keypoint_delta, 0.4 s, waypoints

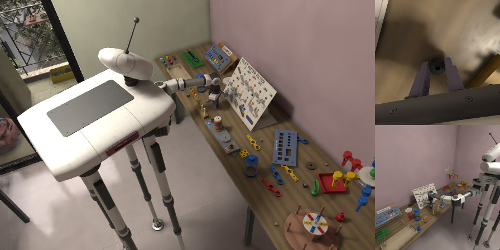R 71 1306 1494, 0 100 1, -46 1 -89, 25. Base. Camera 1334, -7 70 71, 100 10 0

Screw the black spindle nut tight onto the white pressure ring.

R499418475493499493508499508 B500500500
